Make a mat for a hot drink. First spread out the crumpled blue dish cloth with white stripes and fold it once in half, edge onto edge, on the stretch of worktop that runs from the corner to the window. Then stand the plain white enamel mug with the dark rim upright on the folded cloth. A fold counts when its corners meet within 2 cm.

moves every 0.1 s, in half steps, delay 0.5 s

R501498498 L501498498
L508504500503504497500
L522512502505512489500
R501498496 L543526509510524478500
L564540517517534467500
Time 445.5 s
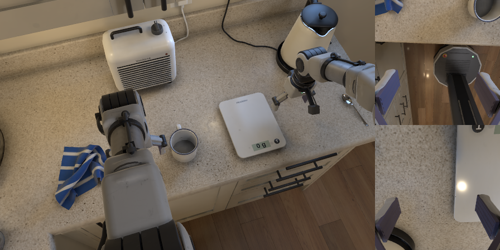C563 R584725383500600500404500472096e602628318 L472678320500600500596500528096e493589251

L577550522525540461500
L579550529531542459500
L572550533539540463500
L559546536543534470500
L544544538545526479500
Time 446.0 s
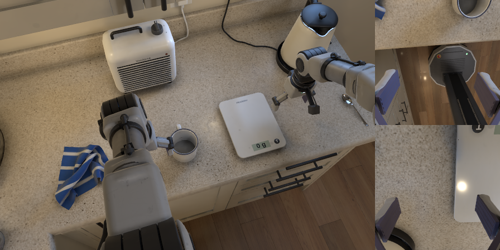C563 R584725383500600500404500472096e602628318 L479682322512599504598488515096e493590252

L531544539545520485500
L518546536543514493500
L506550533543510501500
L495554528541506509500
L484558521537504516500
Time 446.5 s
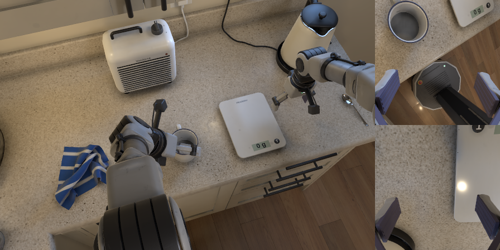C563 R584725383500600500404500472096e602628318 L497696331545586523588461473096e490596259

L475562510529500522500
L470562503523498524500
L473554499517498523500
L480538497512498518500
L488520497506498510500
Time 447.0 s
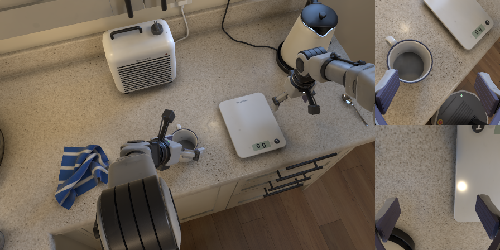C563 R584725383500600500404500472096e602628318 L500709340550573547583475451096e486605268

hold
hold
hold
hold
hold
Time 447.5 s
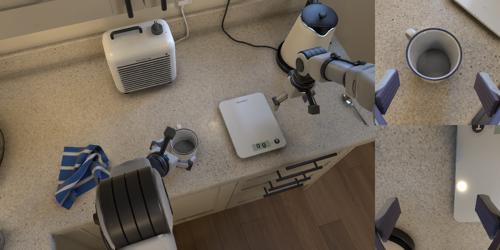C563 R583725383500600500404500472096e602628318 L493723341536572560586499449096e483613274

L501498496
L502498494
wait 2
L501500498
L503504503
L506512508
L512522518
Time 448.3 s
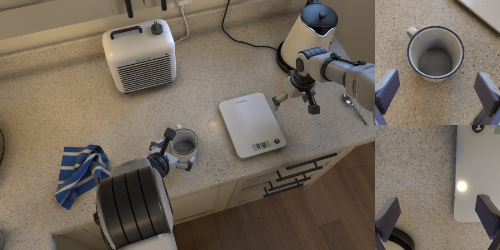C563 R584725383500600500404500472096e602628318 L493723341536572560586499449096e483613274

L514530524
L518534527
L518534527502500501500
L516532525
L515528521502500501494
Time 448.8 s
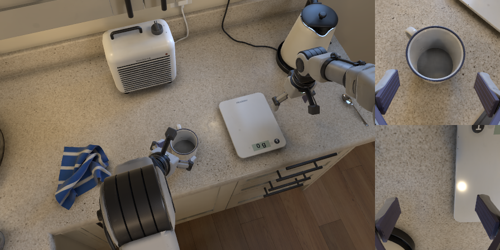C563 R584725383500600500404500472096e602628318 L494725342536572560586499449096e484614275

L511520513
L508512508500498500489
L503504503500496500500
L501500498500496500492
L499498496500496500500
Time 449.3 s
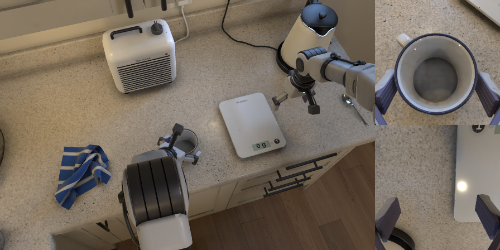C563 R584725383500600500404500472096e602628318 L498734350536572560586500449096e489624283

L501498498500496500490
L501498498500496500500
L501496498500496500500
L501488496500496500500
L501478496500496500500
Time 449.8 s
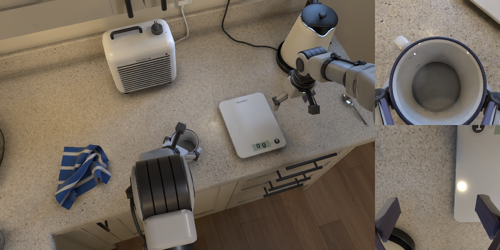C563 R584725383500600500404500472096e602628318 L499737352534572561587500451081e491627285

L501464496
L501456498
L499460498
L499472498
L501484498502500501500
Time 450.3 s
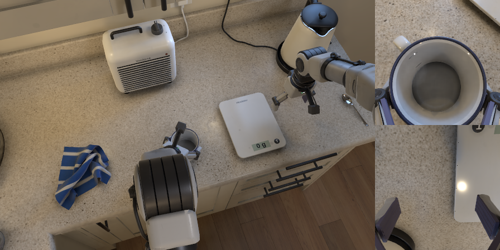C563 R584725383500600500404500472096e602628318 L499736352532572562589500454080e493626285

hold
L501498496
hold
hold
hold
